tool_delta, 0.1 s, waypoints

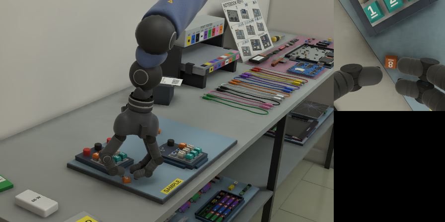R -53 615 1104, -11 99 -4, 91 12 39, 16, tips 0 -20 158, 15 19 160, -15 19 160. Base. Camera 654, 3 37 93, 100 -7 0

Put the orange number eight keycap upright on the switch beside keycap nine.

R500501512500500498501t500500501i500501500m500500500 B500500500
